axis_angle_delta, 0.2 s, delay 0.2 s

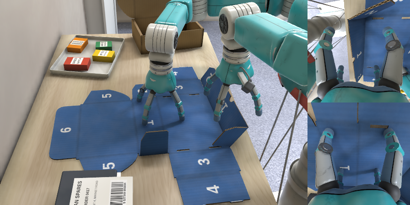R 518 -127 12, 0 1 -100, -67 75 0, 126, tips 0 -73 123, 73 0 123, 0 72 123, -72 0 123. L 364 -15 94, -9 -1 -100, 78 62 -8, 126, tips 0 71 123, 71 0 123, 0 -71 123, -70 0 123. Base. Camera 698 552 573, -18 -77 -61, -97 23 0

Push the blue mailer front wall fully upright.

right position: -0.3 -0.3 -2.0; rotation: 0.96 -0.10 -0.24 0.7; gripper: 11.7; thumb: 0.0 0.5 0.2; index: -0.3 0.0 0.2; middle: 0.0 -0.1 0.1; ring: 0.2 0.0 0.2
left position: 1.2 -0.2 -6.1; rotation: 0.08 1.00 -0.05 0.6; thumb: 0.0 0.0 0.0; index: 0.0 0.0 0.0; middle: 0.0 0.0 0.0; ring: 0.0 0.0 0.0
base: 0.0 0.0 0.0
